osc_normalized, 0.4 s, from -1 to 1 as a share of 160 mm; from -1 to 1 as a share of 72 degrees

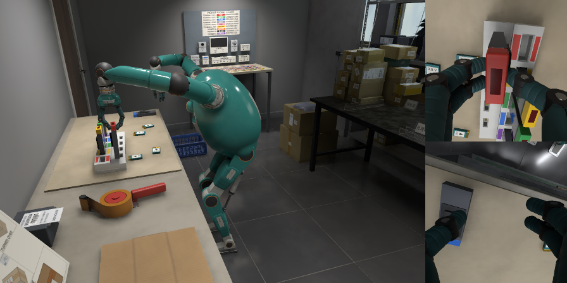R 361 -298 141, 1 0 -100, -49 87 0, 66, tips 0 -42 145, 12 41 146, -12 40 146. L 518 437 209, 0 0 -100, 98 19 1, 14, tips 0 16 145, 12 -15 147, -12 -15 146. Base. Camera 227 1725 637, -10 -92 -38, -99 12 -3

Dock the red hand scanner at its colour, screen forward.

[0.000, 0.000, 0.000, 0.000, 0.000, 0.000, -0.05, 0.000, 0.000, 0.000, 0.000, 0.000, 0.000, 0.000, 0.000, 0.000, 0.000, 0.000, 0.000, 0.000, 0.000, 0.000, 0.99, 0.000, 0.000, 0.000, 0.000, 0.000, 0.000, 0.000, 0.000, 0.000, -0.013, 0.052, -0.033]
